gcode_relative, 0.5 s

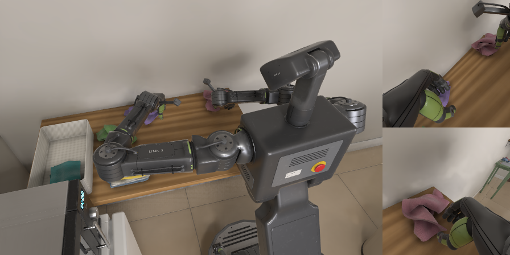R 548 21 949, 44 16 -88, 37 -93 1, 31, tips 15 24 124, 21 70 126, 4 70 125, -12 70 122, -28 73 109. L 474 323 1052, 16 -6 -98, -93 32 -17, 36, tips 15 -21 124, 21 -73 125, 4 -73 125, -12 -73 122, -28 -75 109. Base. Camera -444 442 1863, 68 -19 -71, -29 -95 -3

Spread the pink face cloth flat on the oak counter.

T1 G91 G1 X9.2 Y5.2 Z-19.8 A0.0 B0.0 C0.0 S31.5
T2 G91 G1 X0.0 Y0.0 Z0.0 A0.0 B0.0 C0.0 S36.4
